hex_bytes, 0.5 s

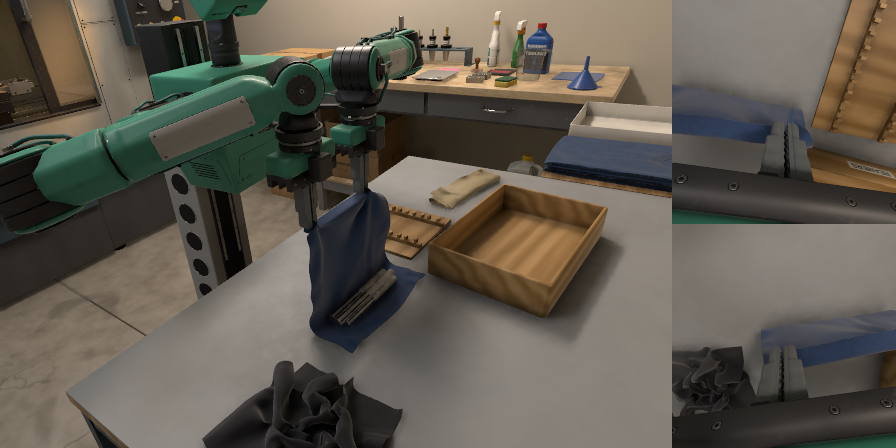R -65 323 618, 0 100 1, 58 0 82, 2. L 25 328 752, -1 100 -1, 58 1 82, 2. Base. Camera 514, -3 48 88, 100 6 0

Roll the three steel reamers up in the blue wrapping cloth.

B6081795D8037F77F7F9AB417EA953800800800FFF800800800
